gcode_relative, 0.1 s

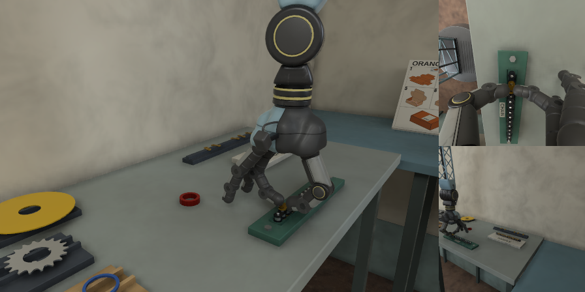R 475 80 895, 0 1 -100, 100 5 0, 5, tips 0 -16 158, 30 100 173, 0 12 160, -30 100 174. Camera 221 524 1159, 65 -70 -30, -74 -68 0

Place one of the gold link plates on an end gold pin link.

G91 G1 X0.0 Y-0.6 Z-0.4 A0.0 B0.0 C0.0 S0.0
